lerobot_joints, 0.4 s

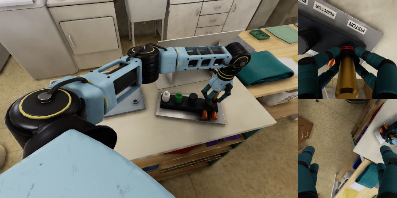R joints 138 7 -139 36 -33 110 108, 541 -180 488, 0 0 -100, 0 100 0, 112, tips 19 -66 131, 19 66 131, -19 66 131, -19 -66 131. L joints 74 21 -77 60 -105 88 10, 588 144 92, 0 -2 -100, 89 -46 0, 23, tips 19 20 130, 19 -20 130, -19 -21 130, -19 22 130. Torso joints 785. Base. Head 46 52. Camera 107 54 598, 42 44 -79, 72 -69 0
{"right_j1.pos": 138.4, "right_j2.pos": 6.9, "right_j3.pos": -138.5, "right_j4.pos": 36.0, "right_j5.pos": -32.7, "right_j6.pos": 110.0, "right_j7.pos": 107.9, "right_grip.pos": 100, "right_thumb_x.pos": 18.6, "right_thumb_y.pos": -65.8, "right_thumb_z.pos": 131.2, "right_index_x.pos": 18.6, "right_index_y.pos": 65.7, "right_index_z.pos": 131.2, "right_middle_x.pos": -18.6, "right_middle_y.pos": 65.7, "right_middle_z.pos": 131.2, "right_ring_x.pos": -18.6, "right_ring_y.pos": -65.7, "right_ring_z.pos": 131.2, "left_j1.pos": 74.4, "left_j2.pos": 21.4, "left_j3.pos": -77.1, "left_j4.pos": 60.3, "left_j5.pos": -105.3, "left_j6.pos": 88.3, "left_j7.pos": 10.4, "left_grip.pos": 21, "left_thumb_x.pos": 18.9, "left_thumb_y.pos": 19.7, "left_thumb_z.pos": 130.2, "left_index_x.pos": 18.6, "left_index_y.pos": -19.9, "left_index_z.pos": 130.3, "left_middle_x.pos": -18.6, "left_middle_y.pos": -21.4, "left_middle_z.pos": 130.4, "left_ring_x.pos": -18.6, "left_ring_y.pos": 21.6, "left_ring_z.pos": 130.4, "t1.pos": 784.9, "forward.pos": 0.0, "left.pos": 0.0, "turn_left.pos": 0.0, "pan.pos": 46.2, "tilt.pos": 52.0}

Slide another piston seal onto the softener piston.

{"right_j1.pos": 138.3, "right_j2.pos": 6.9, "right_j3.pos": -138.5, "right_j4.pos": 35.8, "right_j5.pos": -32.8, "right_j6.pos": 110.0, "right_j7.pos": 107.9, "right_grip.pos": 100, "right_thumb_x.pos": 18.6, "right_thumb_y.pos": -65.8, "right_thumb_z.pos": 131.2, "right_index_x.pos": 18.6, "right_index_y.pos": 65.7, "right_index_z.pos": 131.2, "right_middle_x.pos": -18.6, "right_middle_y.pos": 65.7, "right_middle_z.pos": 131.2, "right_ring_x.pos": -18.6, "right_ring_y.pos": -65.7, "right_ring_z.pos": 131.2, "left_j1.pos": 74.4, "left_j2.pos": 21.4, "left_j3.pos": -77.1, "left_j4.pos": 60.3, "left_j5.pos": -105.3, "left_j6.pos": 88.3, "left_j7.pos": 10.4, "left_grip.pos": 31, "left_thumb_x.pos": 19.0, "left_thumb_y.pos": 26.8, "left_thumb_z.pos": 130.6, "left_index_x.pos": 18.6, "left_index_y.pos": -26.9, "left_index_z.pos": 130.6, "left_middle_x.pos": -18.6, "left_middle_y.pos": -27.8, "left_middle_z.pos": 130.7, "left_ring_x.pos": -18.6, "left_ring_y.pos": 28.4, "left_ring_z.pos": 130.6, "t1.pos": 784.9, "forward.pos": 0.1, "left.pos": -0.1, "turn_left.pos": 0.0, "pan.pos": 46.1, "tilt.pos": 52.0}
